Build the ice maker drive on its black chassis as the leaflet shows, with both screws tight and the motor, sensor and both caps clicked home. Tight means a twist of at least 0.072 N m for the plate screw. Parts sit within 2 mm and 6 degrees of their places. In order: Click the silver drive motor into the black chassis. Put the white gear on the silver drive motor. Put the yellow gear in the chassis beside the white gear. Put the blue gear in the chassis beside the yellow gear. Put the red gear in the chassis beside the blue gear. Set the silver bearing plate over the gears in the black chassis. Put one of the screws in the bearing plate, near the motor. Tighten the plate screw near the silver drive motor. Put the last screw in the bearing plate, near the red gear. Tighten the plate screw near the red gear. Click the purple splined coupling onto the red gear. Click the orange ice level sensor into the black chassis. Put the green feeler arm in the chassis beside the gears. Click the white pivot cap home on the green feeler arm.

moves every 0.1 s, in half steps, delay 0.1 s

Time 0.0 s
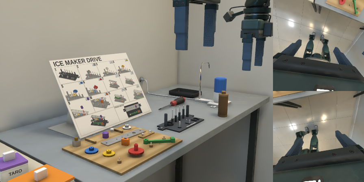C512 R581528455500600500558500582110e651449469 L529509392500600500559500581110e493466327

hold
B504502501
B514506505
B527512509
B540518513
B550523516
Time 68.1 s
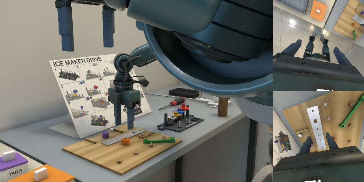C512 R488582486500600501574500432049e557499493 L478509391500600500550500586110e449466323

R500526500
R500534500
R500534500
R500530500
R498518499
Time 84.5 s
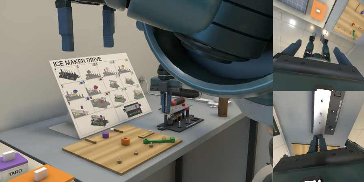C512 R526578516501600500589500455008e592496494 L478509391500600500550500586110e449466323

R500502500500614500500
R500502500500614500500
R500502500501616498500
R500502500501616498500
R500502500500614500500
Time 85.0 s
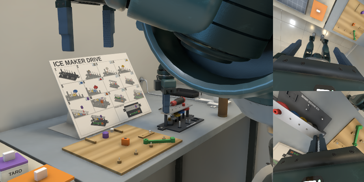C512 R526578516501600500507500400008e592496494 L478509391500600500550500586110e449466323

R500502500502614501500
R500502500500616500500e495496503
R500502500500614500500
R500502500501614498500
R500502500501614498500
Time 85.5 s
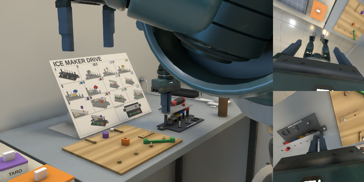C512 R526578516501600500418501443008e592496494 L478509391500600500550500586110e449466323

R500502500500616500500
R500502500500616500500
R500502500500616500500e499494502
R500502500501614498500
R500502500501614498500
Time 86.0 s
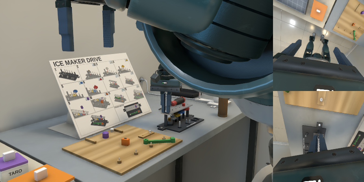C512 R526578516501600499413501550008e592495494 L478509391500600500550500586110e449466323

R500502500500614500500
R500502500500614500500
R500502500500608500500
R500502500500570500500
R500502500500528500500
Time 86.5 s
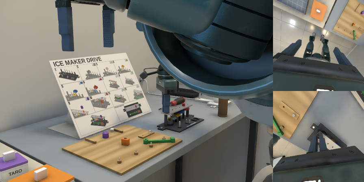C512 R526578516501600499486501599008e592496494 L478509391500600500550500586110e449466323

hold
hold
R500502500500500500510
R500502500500500500507
hold
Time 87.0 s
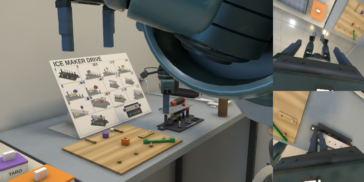C512 R526579516501600499498501600013e592496494 L478509391500600500550500586110e449466323

hold
R500500500500492500500
R500500500500454500500
R500500500500412500500
R500500500500390500500e497496501
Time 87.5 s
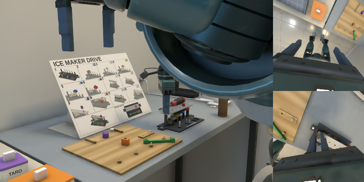C512 R526579516501600499486501599015e592496494 L478509391500600500550500586110e449466323

R500500500500384500500
R497498501500384500500
R500500500500384500500
R500500500500386500500
R500500500500386500500e497498501
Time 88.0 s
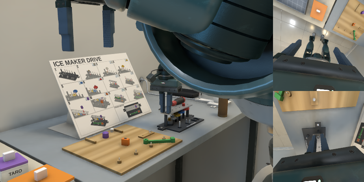C512 R525579516501600500408501540015e592496494 L478509391500600500550500586110e449466323

R500500500500386500500
R500500500498386499500
R502500501498384499500
R500500500499384502500e502498501
R500500500499384502500
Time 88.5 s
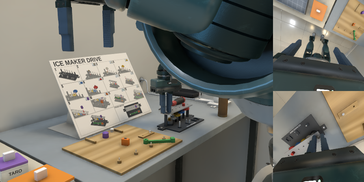C512 R526579516502600500418501443015e591496494 L478509391500600500550500586110e449466323

R500498500500386500500
R500500500500386500500
R500500500500384500500
R500500500500384500500e499492502
R499500502500386500500
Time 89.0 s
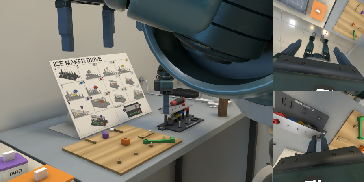C512 R526579516501600500507500400015e592496494 L478509391500600500550500586110e449466323

R497500501500384500500
R500500500498384499500
R501500498498384499500
R500500500500386500500
R500500500500384500500
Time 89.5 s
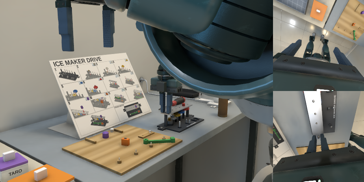C512 R526579516501600500589499454015e592496494 L478509391500600500550500586110e449466323

R500500500500384500500
R500500500500386500500e499494502
R500500500500386500500
R500498500498384499500
R502500501498390499500
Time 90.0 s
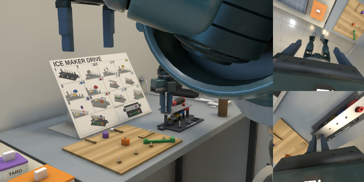C512 R525579516500600501585500552015e592496494 L478509391500600500550500586110e449467323

R500500500500430500500
R500500500500472500500
hold
R500500500500500500485
hold
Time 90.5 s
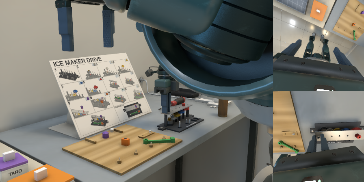C512 R526578516501600500547500588015e592496494 L478509391500600500550500586110e449467323

hold
hold
R500500500500508500500
R500500500500546500500
R500500500500588500500
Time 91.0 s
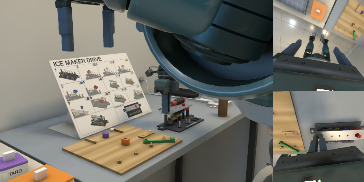C512 R526578516501600500549500587008e592496494 L478509391500600500550500586110e449467323

R500500500500610500500e497496501
R500500500500616500500
R500500500502616501500
R500500500501614498500
R500500500500616500500
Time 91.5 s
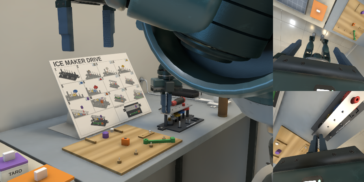C512 R526579516500600500599500515008e592496494 L478509391500600500550500586110e449466323

R500500500500616500500
R500500500500614500500e499494502
R500500500500614500500
R500500500501616498500
R500500500501616498500
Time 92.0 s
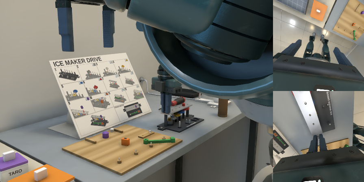C512 R526579516500600500564500423008e592496494 L478509391500600500550500586110e449467323

R500500500500616500500
R500500500502616501500
R500500500503614499500
R500500500500614500500e495494503
R500500500500616500500
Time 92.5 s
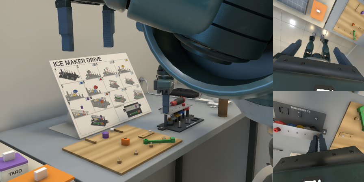C512 R526579516501600500467501406008e592496494 L478509391500600500550500586110e449466323

R500500500500614500500
R500500500500614500500
R500500500501616498500
R500500500501616498500
R500500500501616498500
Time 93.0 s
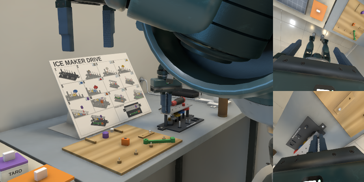C512 R526579516501600500402501479008e592496494 L478509391500600500550500586110e449466323

R500500500500616500500
R500500500502614501500e499494502
R500500500503616499500
R500500500500616500500
R500500500500614500500
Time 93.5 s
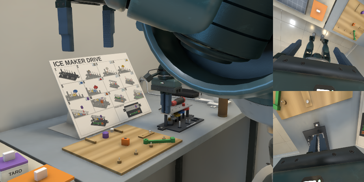C512 R526579516501600500432501574008e592496494 L478509391500600500550500586110e449466323

R500500500500608500500
R500500500500570500500
R500500500500530500500
hold
hold
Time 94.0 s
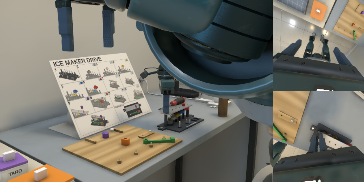C512 R526579516501600500498500600008e592496494 L478509391500600500550500586110e449466323

R500500500500500500510
R500500500500500500507
hold
hold
R500500500500492500500
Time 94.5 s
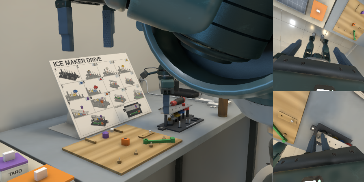C512 R526579516501600500498500600018e592496494 L478509391500600500550500586110e449466323

R500500500500454500500
R500500500500412500500
R500500500500390500500e495494503
R500500500500384500500
R500498500500384500500
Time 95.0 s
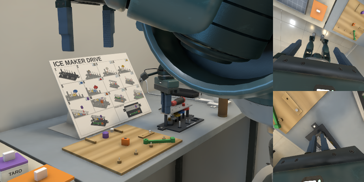C512 R526579516501600500449501586015e592496494 L478509391500600500550500586110e449466323

R502500501500384500500
R500500500500386500500
R500500500500386500500
R500500500498386499500
R500500500498384499500e497496501
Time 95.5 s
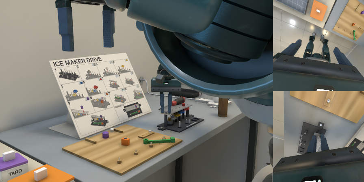C512 R526579516501600500400501501015e592496494 L478509391500600500550500586110e449466323

R500500500500384500500
R498500499499384502500
R500500500499384502500
R500500500500386500500
R500500500500384500500e497498501
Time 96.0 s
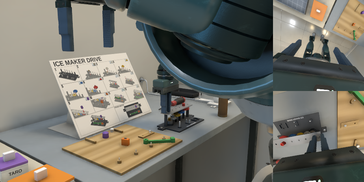C512 R526579516501600500448500415015e592496494 L478509391500600500550500586110e449466323

R500500500500384500500
R499500502500386500500
R500500500500386500500
R500500500500384500500
R500500500500384500500e502496501
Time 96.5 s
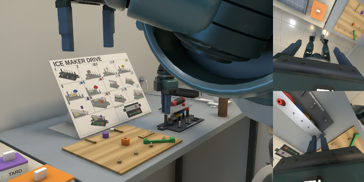C512 R526579516501600501546500411015e592496494 L478509391500600500550500586110e449466323

R500500500498386499500
R500498500498384499500
R500500500500384500500
R500500500500384500500
R500500500500386500500e499492502
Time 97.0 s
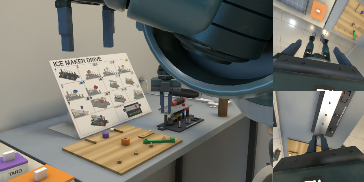C512 R526578516501600500600499494015e592496494 L478509391500600500550500586110e449466323

R500500500498384499500
R500500500498384499500
R500500500500392500500
R500500500500432500500
R500500500500472500500
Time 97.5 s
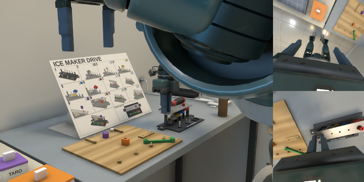C512 R526578516501600500558500582015e592496494 L478509391500600500550500586110e449466323

hold
R500500500500500500485
hold
hold
hold
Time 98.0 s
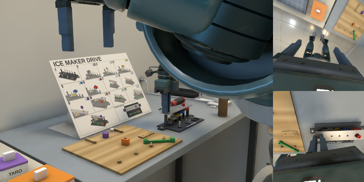C512 R526579516501600500547500588009e592496494 L478509391500600500550500586110e449466323

R500500500500508500500
R500500500500546500500
R500500500500588500500
R500500500500610500500
R500500500500614500500
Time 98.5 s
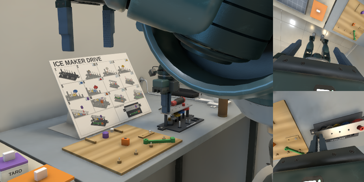C512 R526579516501600500572500569008e592496494 L478509391500600500550500586110e449466323

R500500500500616500500e497496501
R500500500502616501500
R499500502502616501500
R500500500500614500500
R500500500500616500500
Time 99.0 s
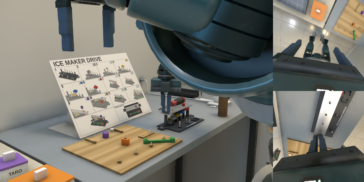C512 R526579516501600500597500474008e592496494 L478509391500600500550500586110e449466323

R500500500500616500500e499494502
R500500500500616500500
R500500500500616500500
R500500500500616500500
R502500501501614498500
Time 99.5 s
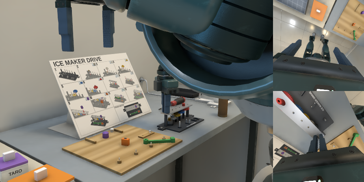C512 R526579516501600500527500404008e592496494 L478509391500600500550500586110e449466323

R502500501501614498500
R500500500501616498500
R500500500502616501500e495496503
R500500500502616501500
R500500500500616500500
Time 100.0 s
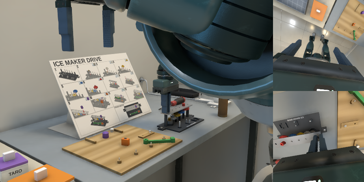C512 R526579516501600500432501426008e592496494 L478509391500600500550500586110e449466323

R500500500501616498500
R500500500501616498500
R500500500500616500500
R500500500500616500500
R500500500500616500500e502494501
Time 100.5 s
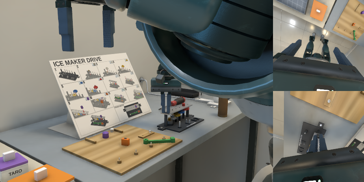C512 R526579516501600500402501520008e592496494 L478509391500600500550500586110e449466323

R500500500500614500500
R500500500500616500500
R500500500500614500500
R500500500500608500500
R500500500500570500500
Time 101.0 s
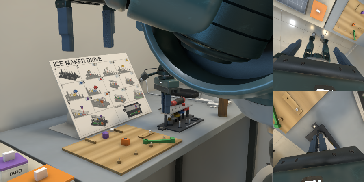C512 R526579516501600499466501594008e592496494 L478509391500600500550500586110e449466323

R500500500500528500500
hold
hold
R500500500500500500510
R500500500500500500507
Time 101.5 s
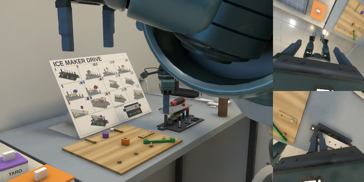C512 R526579516500600500497500600008e592496494 L478509391500600500550500586110e449466323

hold
hold
R500500500500492500500
R500500500500454500500
R500500500500412500500e495494503
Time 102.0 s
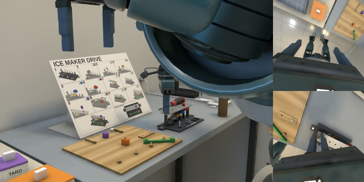C512 R526579516500600500496500600015e592496494 L478509391500600500550500586110e449466323

R500500500500390500500
R498498499500386500500
R500500500500384500500
R500500500500384500500
R502500501500384500500
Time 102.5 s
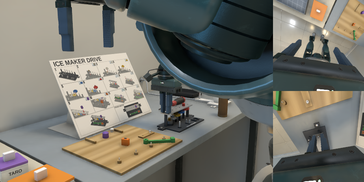C512 R526579516501600499419501558015e592496494 L478509391500600500550500586110e449466323

R500500500500384500500
R500500500500386500500e495494503
R500500500500386500500
R500500500500386500500
R500500500500386500500
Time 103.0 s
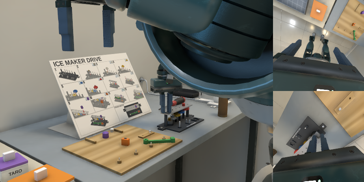C512 R526578516501600500408501460015e591495494 L478509391500600500550500586110e449466323

R500500500500386500500
R500500500498384499500
R500500500498384499500
R499500502499386502500e499494502
R500500500499384502500
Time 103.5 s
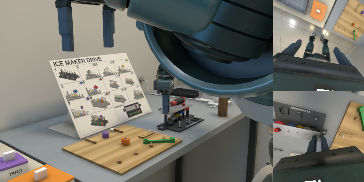C512 R526579516501600500486500401015e592496494 L478509391500600500550500586110e449466323

R500498500500384500500
R501500498500384500500
R500500500500384500500
R500500500500386500500
R500500500500384500500
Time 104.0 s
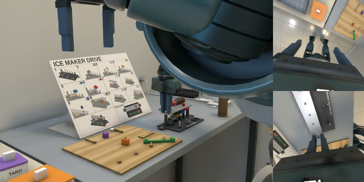C512 R526578516500600500578500437015e592496494 L478509391500600500550500586110e449466323

R500500500498384499500e497496501
R499500502500384500500
R499500502500384500500
R500500500500384500500
R500500500498386499500
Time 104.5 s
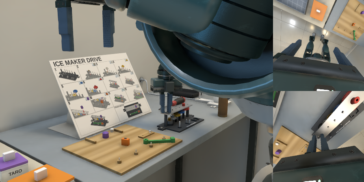C512 R526579516500600500594500535015e592496494 L478509391500600500550500586110e449466323

R501500498500392500500
R500500500500430500500
R500500500
hold
R500500500500500500485
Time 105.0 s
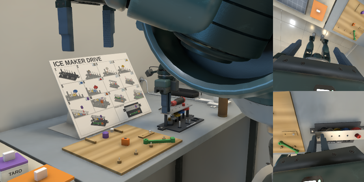C512 R526578516501600500548500588015e592497494 L478509391500600500550500586110e449466323

hold
hold
R500500500
R500500500500508500500
R500500500500546500500e499490502
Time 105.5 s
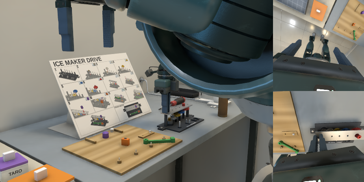C512 R526578516501600500547500588008e592497494 L478509391500600500550500586110e449466323

R500500500500588500500
R500500500500610500500
R500500500500614500500
R500500500500616500500
R500500500500616500500
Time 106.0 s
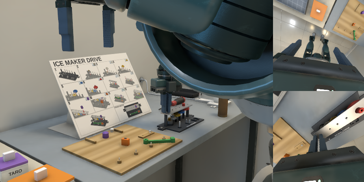C512 R526579516500600500593500536008e592496494 L478509391500600500550500586110e449466323

R500500500500616500500
R500500500500616500500
R500500500500614500500e499492502
R500500500501614498500
R500500500501616498500
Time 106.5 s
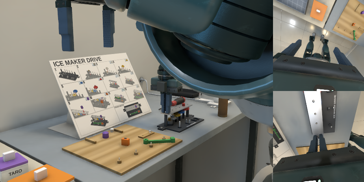C512 R526579516500600500578500438008e592496494 L478509391500600500550500586110e449466323

R500500500500616500500
R500500500500616500500
R500500500500616500500
R500500500503614499500
R500500500503614499500
